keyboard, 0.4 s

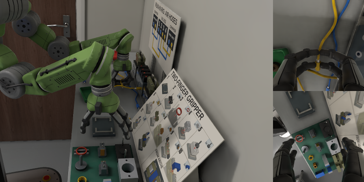R -44 506 635, 12 99 9, 97 -10 -20, 126, tips 18 -74 147, 18 74 147, -18 74 147, -18 -74 147. L -17 614 1150, 1 100 1, 97 -2 26, 0, tips 19 8 130, 18 -6 130, -18 -12 129, -18 11 129. Base. Camera 642, 5 49 87, 99 -10 0

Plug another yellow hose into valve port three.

L> d1 r40 w5 k1 q30 l3 middle 0 1 -1 ring 0 0 -1
